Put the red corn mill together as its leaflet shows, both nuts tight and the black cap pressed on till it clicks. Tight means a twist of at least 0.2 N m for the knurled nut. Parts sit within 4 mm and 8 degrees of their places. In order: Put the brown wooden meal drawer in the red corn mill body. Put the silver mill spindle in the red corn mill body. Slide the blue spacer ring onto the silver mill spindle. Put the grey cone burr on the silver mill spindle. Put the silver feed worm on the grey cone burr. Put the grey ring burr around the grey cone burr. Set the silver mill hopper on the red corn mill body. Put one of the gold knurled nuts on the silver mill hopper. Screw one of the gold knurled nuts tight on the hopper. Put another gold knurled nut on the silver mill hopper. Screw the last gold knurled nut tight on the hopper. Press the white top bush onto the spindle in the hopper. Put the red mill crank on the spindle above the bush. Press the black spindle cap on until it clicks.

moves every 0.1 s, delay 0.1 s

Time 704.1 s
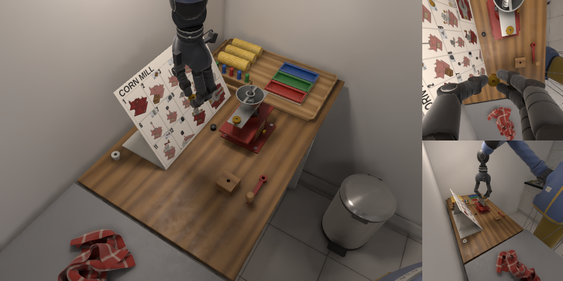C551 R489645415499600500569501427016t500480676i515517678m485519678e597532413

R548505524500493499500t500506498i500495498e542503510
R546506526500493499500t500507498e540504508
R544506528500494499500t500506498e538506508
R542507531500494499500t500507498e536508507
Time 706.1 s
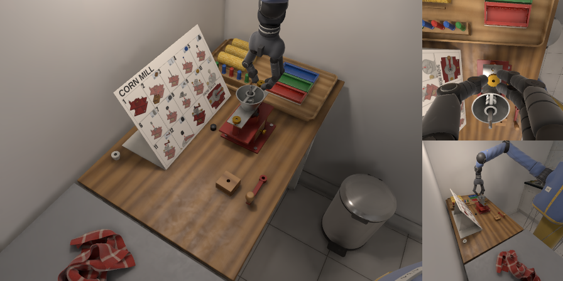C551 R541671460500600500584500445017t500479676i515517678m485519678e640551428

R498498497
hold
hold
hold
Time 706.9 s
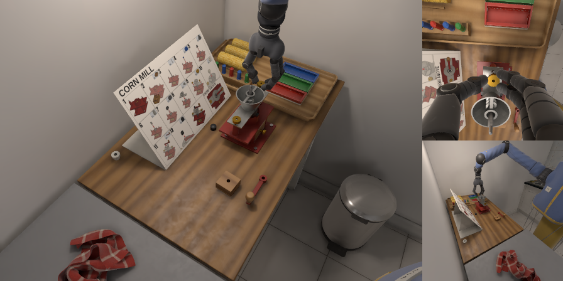C551 R541674462500600500584500446017t500479676i515517678m485519678e639552428

R501504501e500514506
Re499507503
hold
hold
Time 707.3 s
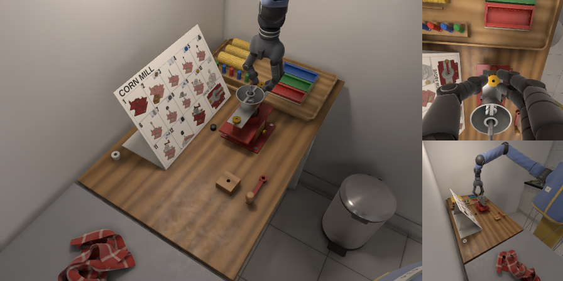C551 R542676463500600500584500446017t500479676i515517678m485519678e640555429

hold
R500499499
R500501499
R500502498
R500502498
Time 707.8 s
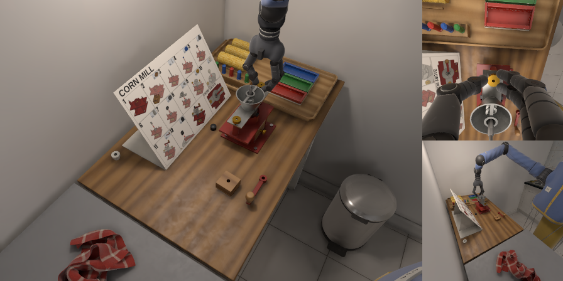C551 R542676463500600500584500446017t500479676i515517678m485519678e640555429

R500502498
R500502499
R500501499
R500501499
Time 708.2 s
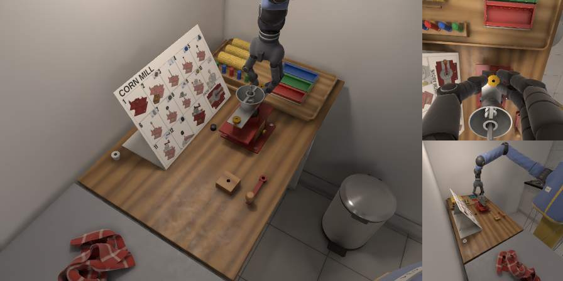C551 R542678463500600500584500446017t500479676i515517678m485519678e640556430

R499501498
R499502498
R500501498
R500498499t500506498
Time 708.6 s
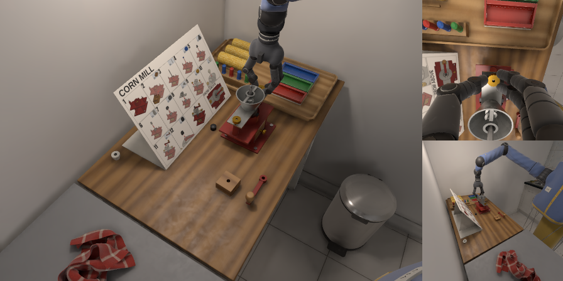C551 R542679463500600500584500446016t500479676i515517678m485519678e640557430

Rt500507498
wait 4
Rt500505499
Rt500502500i500499500m500498500
Rt500499500i500501500m500501500
Rt500498500i500502500m500502500
Rt500497500i500503500m500503500
Rt500496500i500504500m500504500
hold
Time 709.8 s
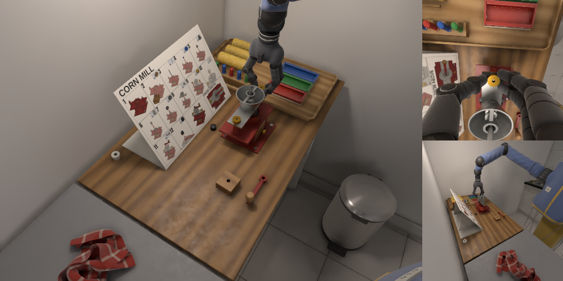C551 R542679463500600500584500446022t500476677i515520678m485522678e640557430

Ri500504500
hold
hold
hold
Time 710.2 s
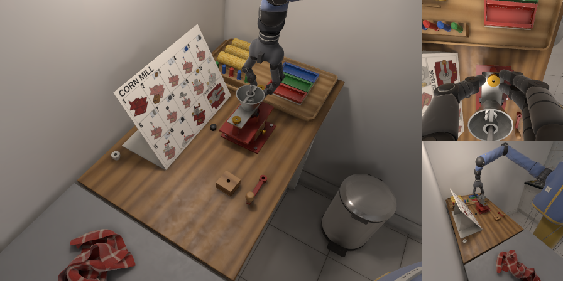C551 R542679463500600500584500446028t500474677i515524678m485524678e640557430

R500499498500500499500
R500500498500501499500
R499501498
R500502498
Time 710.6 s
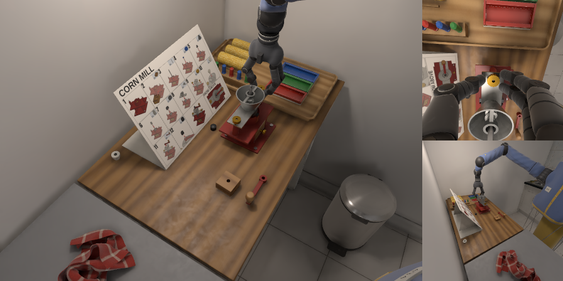C551 R542680463501600500584499446028t500474677i515524678m485524678e639557430

R500502498
R500501498
R500501498
R500498499
hold
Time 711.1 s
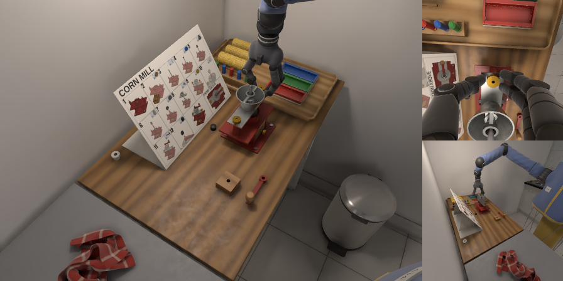C551 R542681463501600500584499446028t500474677i515524678m485524678e639558431

hold
hold
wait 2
R504498495
R508498493500499501500
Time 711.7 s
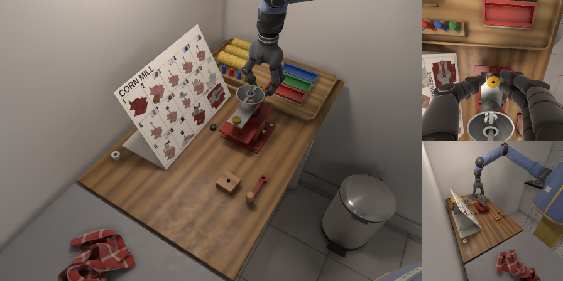C551 R542681463501600500584499445028t500474677i515524678m485524678e639558431

R510497498
R511498504t500504499
R512499507t500506498
R511499507t500508498
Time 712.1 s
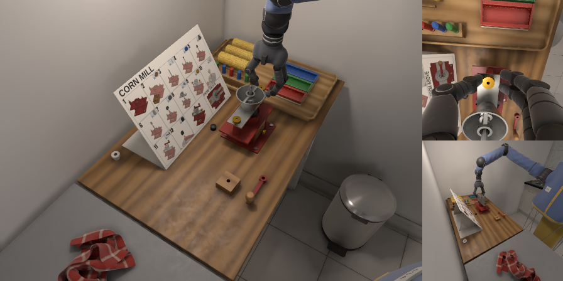C551 R545680463499600500584500446033t500469678i515524678m485524678e644558430

R504498509t500508498
R496498512t500507498
R488498512t500501500
R484499507t500498501
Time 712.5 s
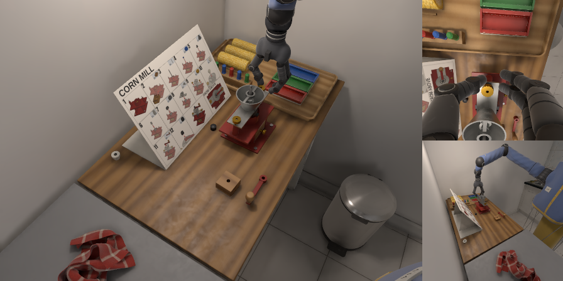C551 R547680467499600499584500446025t500477676i515524678m485524678e644559431

R488499497t500497501
R492498488e494499500
R491498484m500495499
R487498484m500493499
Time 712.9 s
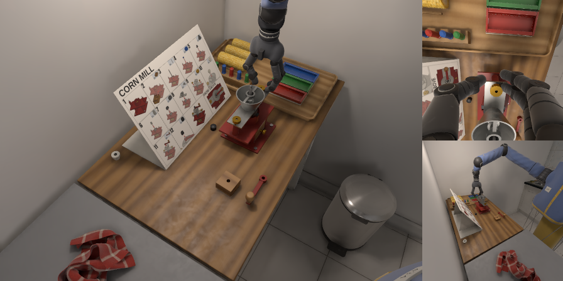C551 R543680468500600499584500446030t500475677i515524678m485530679e639558431

R488499483m500492498
R490498483m500491498
R490498484m500495499
R490499485i500493498m500501500
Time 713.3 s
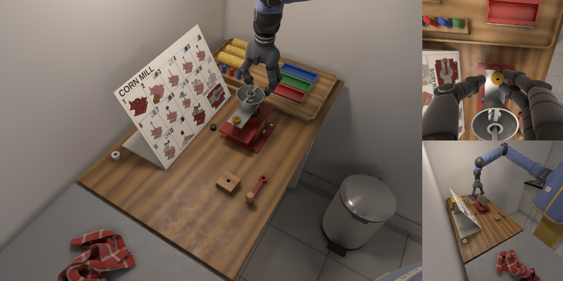C551 R539680462500600500584500446030t500474677i515530679m485523678e637558431

R497499486i500491498
R507498488i500491498
R516498492e517500499
R518498496i500500499
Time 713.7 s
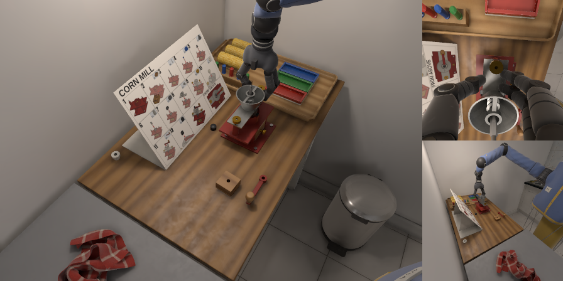C551 R538680456500600500584500446027t500474677i515524678m485524678e637558431

R512498502i500502500
R505498509
R503499513
R505499513
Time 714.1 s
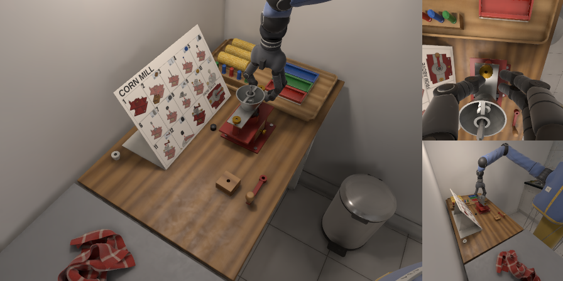C551 R542680457499600500585500447029t500473677i515524677m485524678e642558430

R509499512t500503499
R512499510t500505499
R512499508t500507498
R510498506t500508498
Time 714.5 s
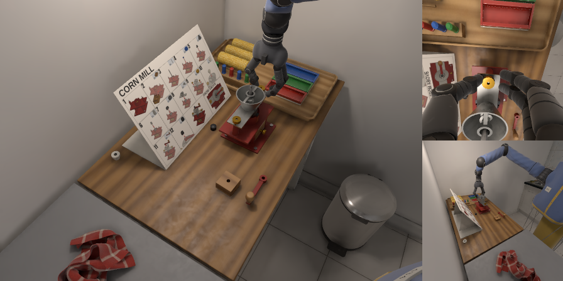C551 R545680463499600499584500446032t500469678i515524677m485524678e644558430

R503498509t500508498
R496498512t500506498
R488499511t500501500
R485499506t500498501e481500502
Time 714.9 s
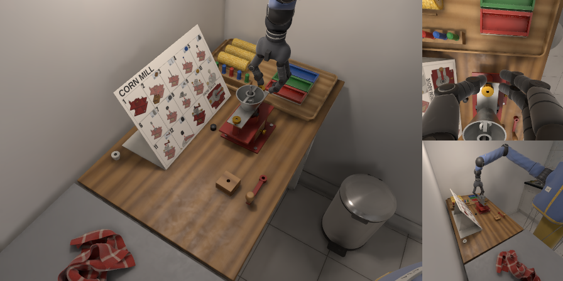C551 R547680467499600499584500446024t500477676i515524677m485524678e644559431

R488499497t500497501
R491498489
R490498484
R488498484t500499500m500493499
